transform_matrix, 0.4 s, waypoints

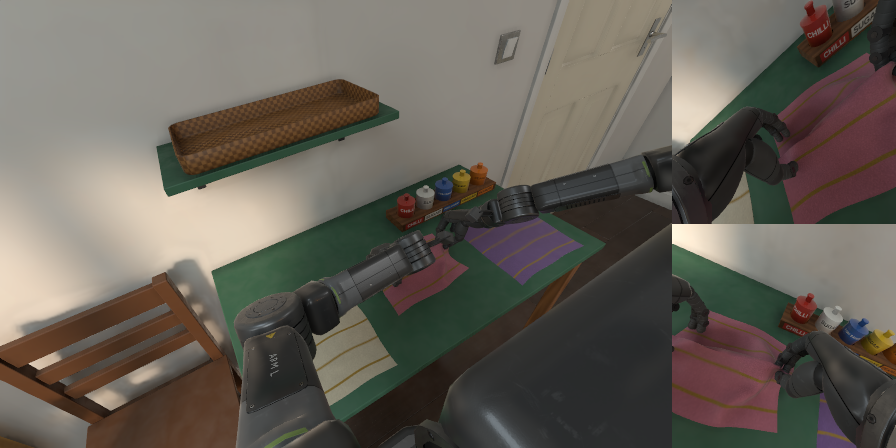R 443 -305 798, 4 29 -96, 100 -7 2, 0, tips 17 43 122, 25 57 125, 8 56 124, -10 43 56, -22 42 51. L 453 -124 776, 0 -2 -100, -100 8 0, 40, tips 15 -20 124, 24 -75 125, 6 -75 125, -10 -40 66, -21 -39 59. Base. Camera 46 190 1416, 69 -30 -66, -48 -87 -10
right matrix: 0.061 0.997 0.040 0.443 0.954 -0.070 0.291 -0.305 0.293 0.020 -0.956 0.798; gripper: 0.000; thumb: 0.017 0.043 0.122; index: 0.025 0.057 0.125; middle: 0.008 0.056 0.124; ring: -0.010 0.043 0.056; little: -0.022 0.042 0.051
left matrix: -0.075 -0.997 -0.001 0.453 -0.997 0.075 -0.019 -0.124 0.019 0.000 -1.000 0.776; gripper: 0.040; thumb: 0.015 -0.020 0.124; index: 0.024 -0.075 0.125; middle: 0.006 -0.075 0.125; ring: -0.010 -0.040 0.066; little: -0.021 -0.039 0.059
base: 0.000 0.000 0.000

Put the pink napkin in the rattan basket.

right matrix: 0.069 0.997 0.041 0.443 0.957 -0.078 0.278 -0.305 0.281 0.020 -0.960 0.797; gripper: 0.001; thumb: 0.019 0.066 0.111; index: 0.021 0.043 0.119; middle: 0.006 0.043 0.118; ring: -0.010 0.042 0.056
left matrix: -0.076 -0.997 -0.007 0.453 -0.997 0.076 -0.026 -0.126 0.026 0.005 -1.000 0.770; thumb: 0.015 -0.019 0.124; index: 0.024 -0.074 0.126; middle: 0.007 -0.076 0.125; ring: -0.010 -0.040 0.065; little: -0.021 -0.039 0.060
